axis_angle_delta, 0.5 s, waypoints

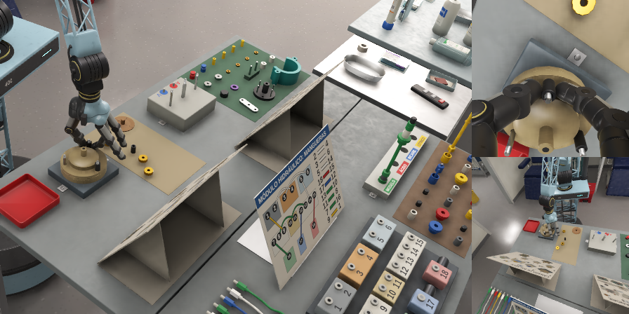R 495 -116 82, 0 0 -100, 97 26 0, 14, tips 0 -21 176, 30 96 176, 0 15 178, -30 105 172. Base. Camera 1143 -1217 1239, -13 73 -67, 93 33 18

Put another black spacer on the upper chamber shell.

position: 0.2 0.2 5.7; rotation: 0.02 -0.11 0.99 0.3; gripper: 4.1; thumb: 0.0 -1.5 0.0; index: 0.0 1.7 -1.0; middle: 0.0 1.5 0.0; ring: 0.0 1.0 -0.7
base: 0.0 0.0 0.0
